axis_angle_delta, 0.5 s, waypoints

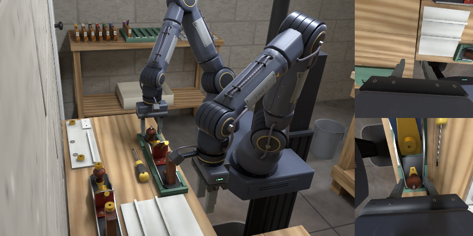R 352 -129 918, 0 0 -100, 100 0 0, 52. L 351 404 1030, 0 0 -100, 0 -100 0, 47. Base. Camera 651 1018 1612, -29 -83 -47, -95 30 6

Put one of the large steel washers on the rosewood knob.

right position: 0.9 -0.3 3.8
left position: 0.0 0.0 0.0
base: 0.0 0.0 0.0
